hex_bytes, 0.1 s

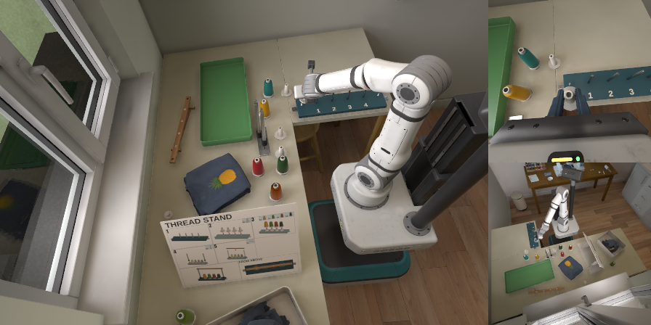R 144 962 882, -3 81 59, 100 0 5, 21. Base. Camera 1907, -9 85 51, 99 11 0

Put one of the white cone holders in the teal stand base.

87D8A68887D180584CD7C800800800
